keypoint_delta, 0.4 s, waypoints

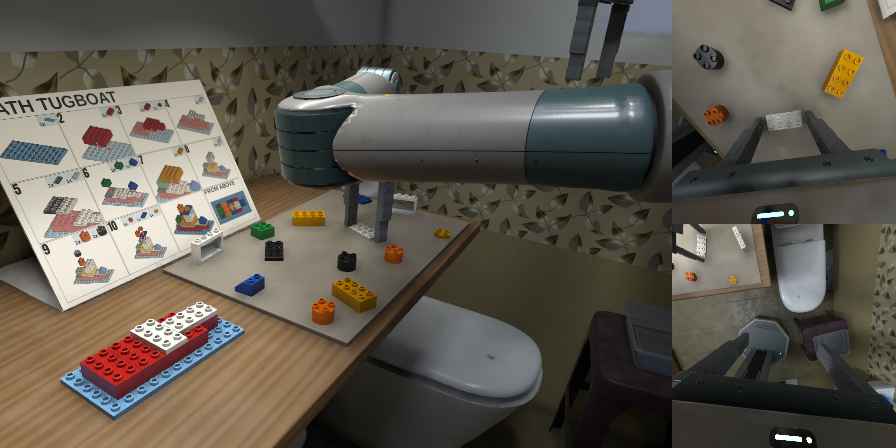R 471 63 956, 0 100 0, 73 0 68, 128. L 74 363 885, 0 100 0, -60 0 80, 79. Camera 385, 2 38 93, 100 -5 0

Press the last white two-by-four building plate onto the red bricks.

R500500500 L500494499515500479484500521
